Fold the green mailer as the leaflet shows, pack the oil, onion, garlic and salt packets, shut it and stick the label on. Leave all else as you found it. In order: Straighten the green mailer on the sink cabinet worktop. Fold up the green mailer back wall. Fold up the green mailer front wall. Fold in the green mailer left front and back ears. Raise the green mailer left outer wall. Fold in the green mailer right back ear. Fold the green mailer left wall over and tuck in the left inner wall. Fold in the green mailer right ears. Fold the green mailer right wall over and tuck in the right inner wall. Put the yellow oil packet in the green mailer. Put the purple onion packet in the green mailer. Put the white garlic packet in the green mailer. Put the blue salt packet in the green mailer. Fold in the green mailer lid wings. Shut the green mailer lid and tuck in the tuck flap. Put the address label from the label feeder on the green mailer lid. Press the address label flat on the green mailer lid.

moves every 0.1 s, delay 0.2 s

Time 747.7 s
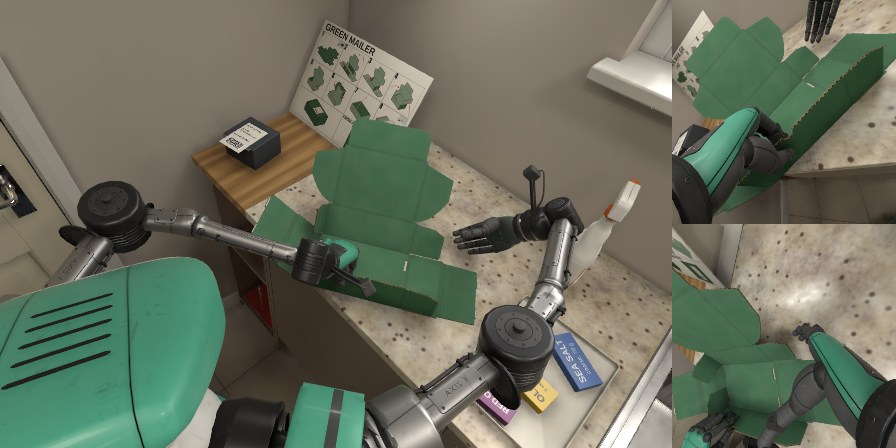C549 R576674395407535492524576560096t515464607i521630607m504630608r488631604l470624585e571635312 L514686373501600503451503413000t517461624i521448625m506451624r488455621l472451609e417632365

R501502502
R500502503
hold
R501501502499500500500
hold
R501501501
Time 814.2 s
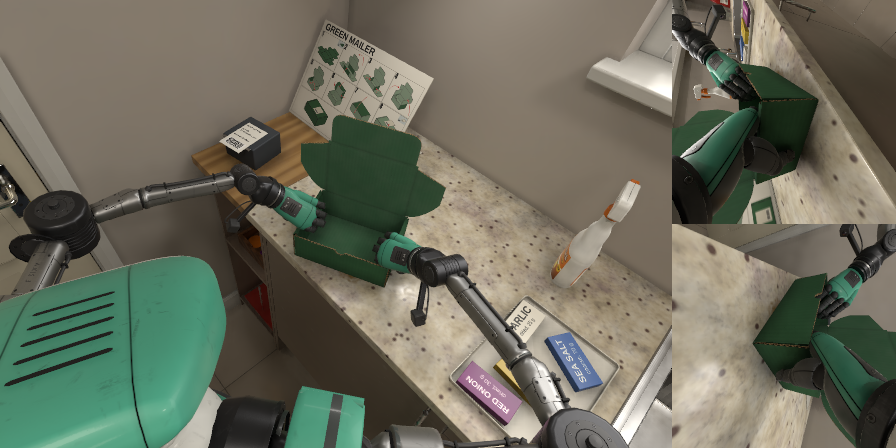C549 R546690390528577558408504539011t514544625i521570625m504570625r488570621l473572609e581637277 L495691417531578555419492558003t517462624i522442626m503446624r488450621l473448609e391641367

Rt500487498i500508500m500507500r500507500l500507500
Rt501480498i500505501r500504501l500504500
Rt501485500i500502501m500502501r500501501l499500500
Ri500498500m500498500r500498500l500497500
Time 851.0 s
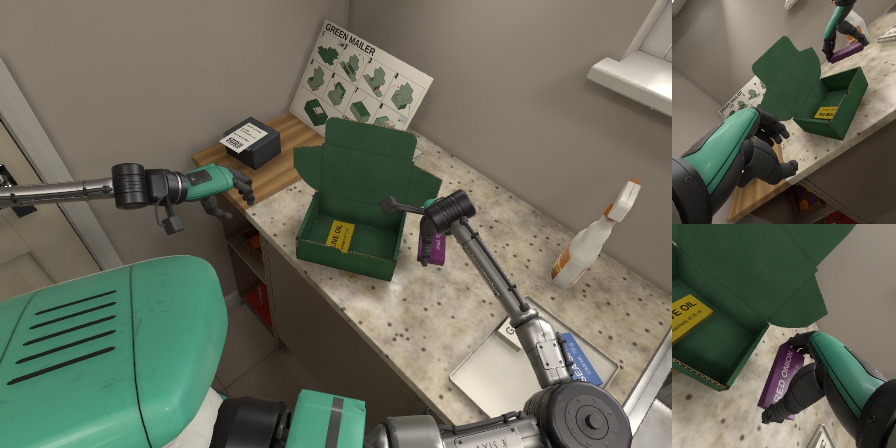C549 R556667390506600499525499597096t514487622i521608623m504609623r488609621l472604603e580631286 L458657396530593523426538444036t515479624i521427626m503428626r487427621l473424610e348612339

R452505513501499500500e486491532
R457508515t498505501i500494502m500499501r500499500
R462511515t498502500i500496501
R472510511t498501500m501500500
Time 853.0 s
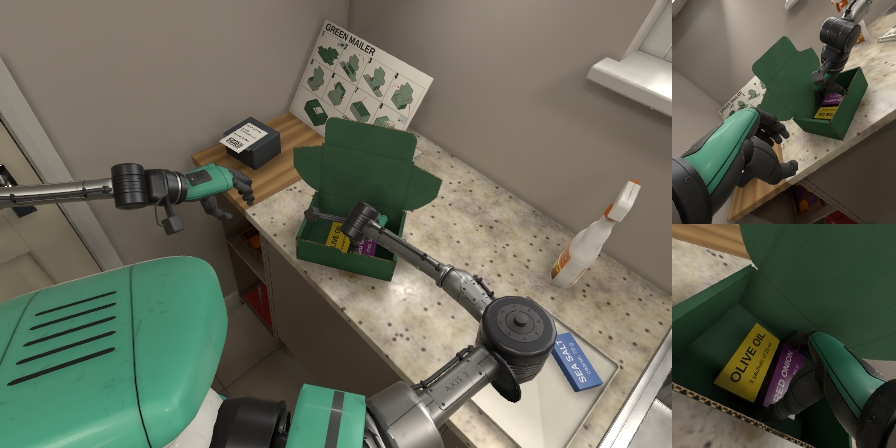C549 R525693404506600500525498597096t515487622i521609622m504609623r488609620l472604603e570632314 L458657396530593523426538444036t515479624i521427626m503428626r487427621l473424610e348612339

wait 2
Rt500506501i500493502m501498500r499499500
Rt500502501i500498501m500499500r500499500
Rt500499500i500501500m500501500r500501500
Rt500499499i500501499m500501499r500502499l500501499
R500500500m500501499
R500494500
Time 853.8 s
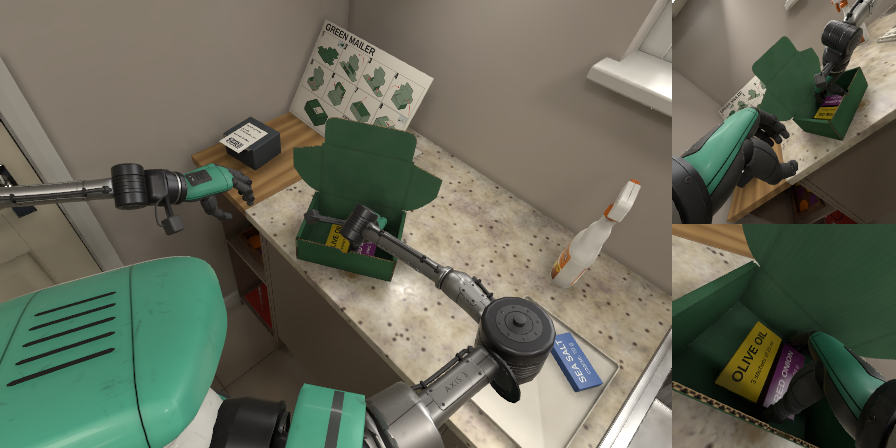C549 R525694404506600501525498597096t515485622i521610622m504609623r488609619l472604603e570632314 L458657396530593523426538444036t515479624i521427626m503428626r487427621l473424610e348612339

R500485500r500498501
R498473500
R497465500t500499500r500499501l500504498e498484499
R501461498t500498499r500501500l499508495e500484496
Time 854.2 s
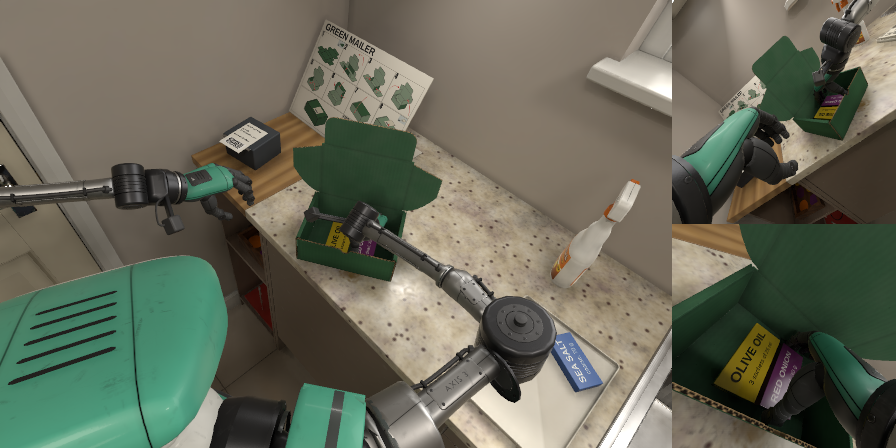C549 R525689404506600500526498597096t515486621i521610621m504610622r488610619l472602604e570630313 L458657396530593523426538444036t515479624i521427626m503428626r487427621l473424610e348612339

R508462494m500501500r500502500
R521471488l500504497
R532478484t500498500l500501499
R542489485499499500500t500499500l500501499
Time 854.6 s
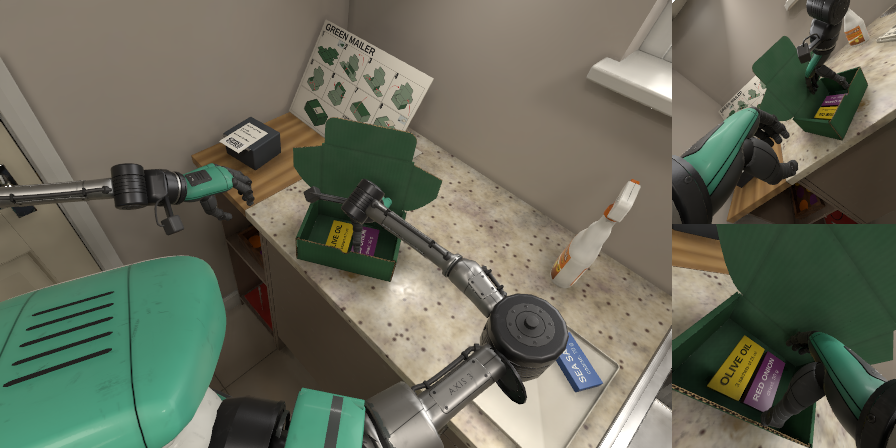C549 R527673402507600501525498597096t515484620i521610621m504611622r488611619l472609599e572625308 L458657396530593523426538444036t515479624i521427626m503428626r487427621l473424610e348612339

R548497487
R551501489500499500500l499502498
R550502489
R549502486500503500500e509507471
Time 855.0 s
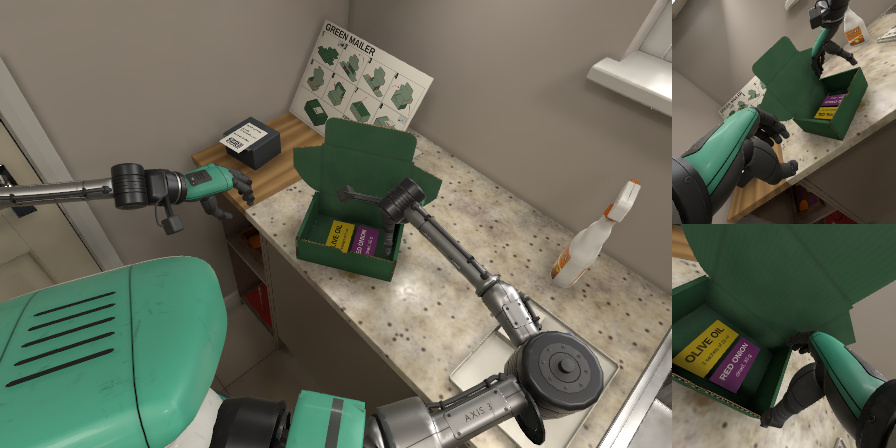C549 R543669396507600500525498597096t515483620i521610621m504611622r488611619l473607601e577628298 L458657396530593523426538444036t515479624i521427626m503428626r487427621l473424610e348612339

R549502483500506500500l500502499e507506472
R546502479500511500500e505508473
R542503475499515500500l499503498e504508475
R537502475500517499500
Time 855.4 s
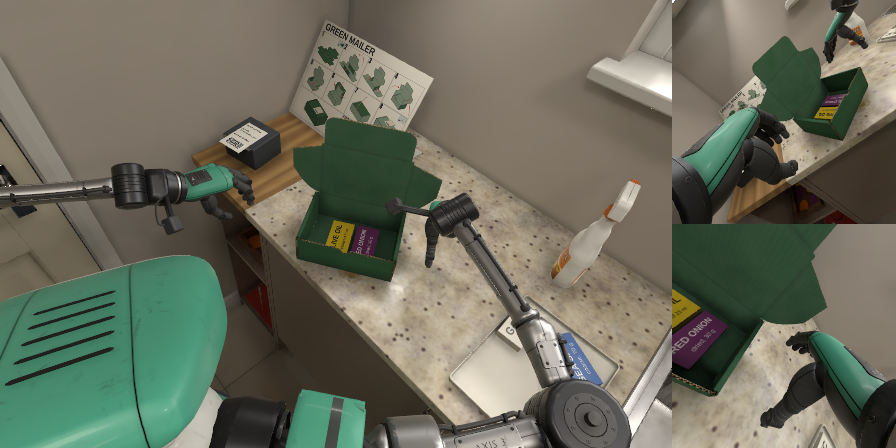C549 R565670389506600500528498596096t515483620i521610621m504611622r488611619l473606601e581632284 L458657396530593523426538444036t515479624i521427626m503428626r487427621l473424610e348612339

R533502475500518499500
R532503474499518500500l500502499
R531504473499518500500
R533507472500516499500
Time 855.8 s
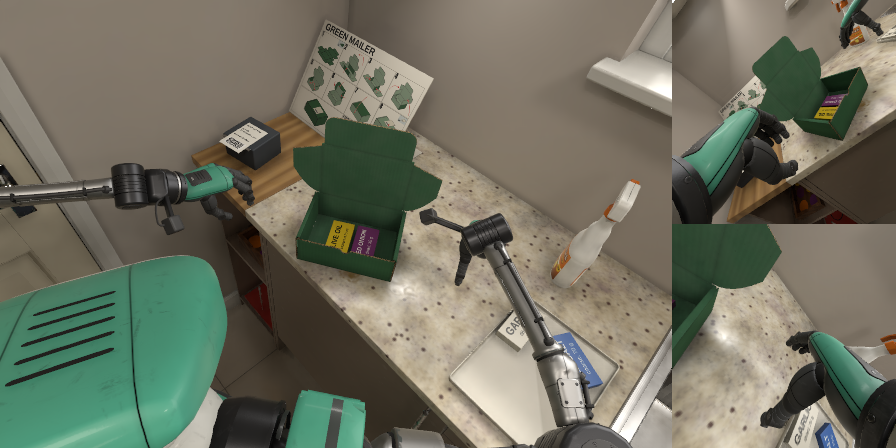C549 R583672376506600498554498584096t515483620i521610621m504611622r488611619l472608600e581636271 L458657396530593523426538444036t515479624i521427626m503428626r487427621l473424610e348612339

R534511472500513499500
R532515474499508500500
R528517477e496510479
R526519479e495511479
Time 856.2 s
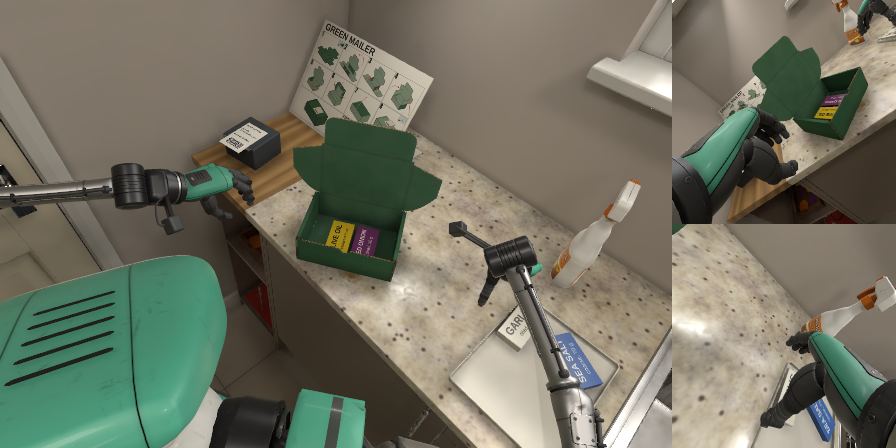C549 R598676364506600497571498570096t515483620i521610621m504611622r488611619l472610599e580639261 L458657396530593523426538444036t515479624i521427626m503428626r487427621l473424610e348612339

R524518481e495510481
R515510488
hold
hold
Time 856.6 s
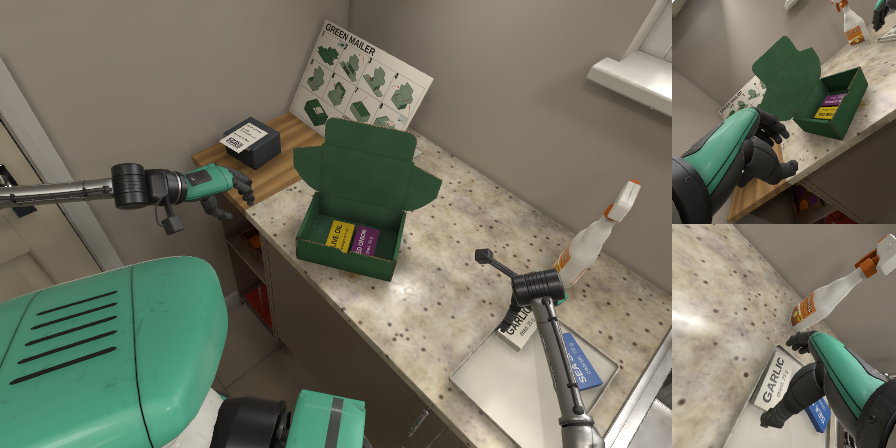C549 R607683355505600496572499570096t515483620i521610621m504611622r488611619l472610599e579643255 L458657396530593523426538444036t515479624i521427626m503428626r487427621l473424610e348612339

hold
hold
R500510500500501500500t500497498i500503498m500503498r500503498l500502498
R501520500
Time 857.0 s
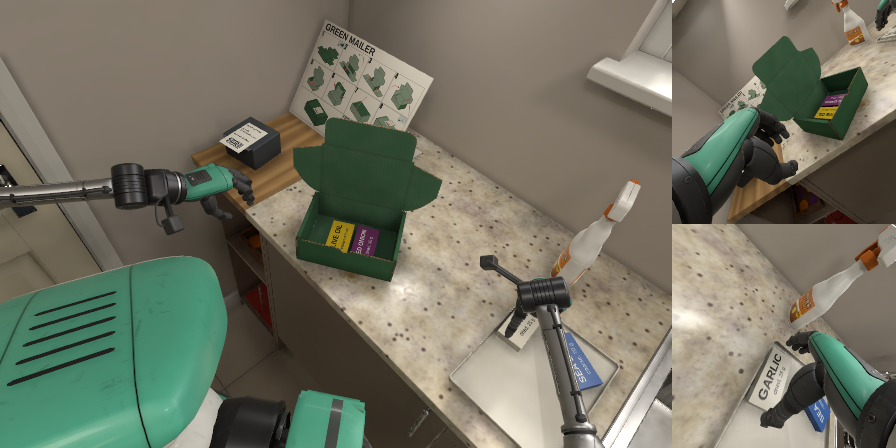C549 R609684354506600496572499570096t515483620i521610621m504611622r488611619l472610599e578643254 L458657396530593523426538444036t515479624i521427626m503428626r487427621l473424610e348612339

R501519500
R501513500m500501500
R499508498
R497505497
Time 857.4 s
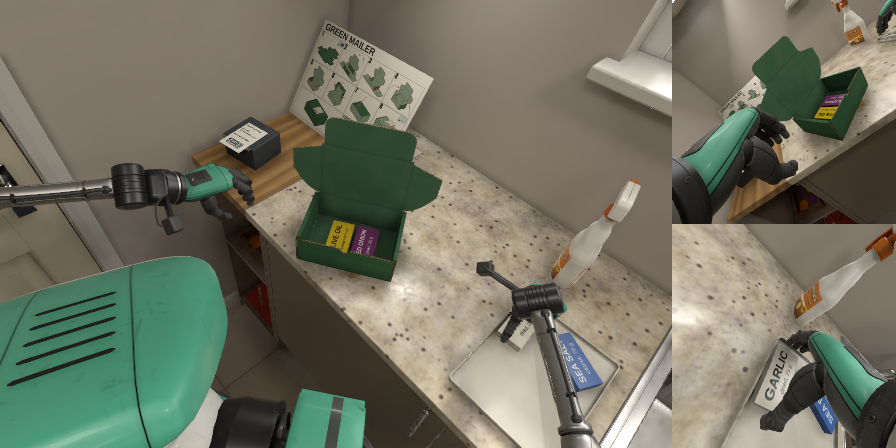C549 R609691354505600496572499569096t515480618i521613619m504614620r488614618l472611597e578643254 L458657396530593523426538444036t515479624i521427626m503428626r487427621l473424610e348612339

R497503497
R498503497
R500503500
R502502502
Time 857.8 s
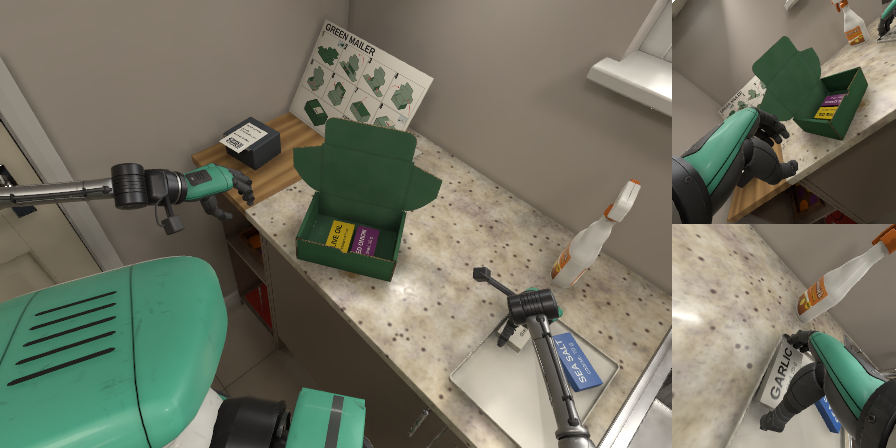C549 R608693354506600496572499569096t515480618i521613619m504614621r488614618l472611597e578643253 L458657396530593523426538444036t515479624i521427626m503428626r487427621l473424610e348612339

hold
R500500501
hold
hold
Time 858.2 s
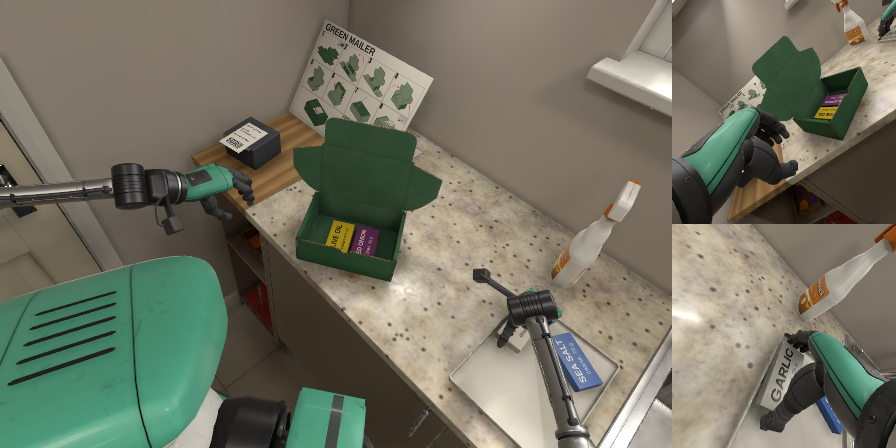C549 R608694354505600496572499569096t515480618i521613619m504614621r488614618l472611597e578643253 L458657396530593523426538444036t515479624i521427626m503428626r487427621l473424610e348612339

Rt500501501i500500501m500497502r500497502l500496503
Rt500507504i500494504m500492504r500495503l500494505
Rt500509505i500490505m500495503r500494503
Rt500504502i500494503m500495502r500494502l500496503
Rt500500499i500499500m501500500r500494501l500496503
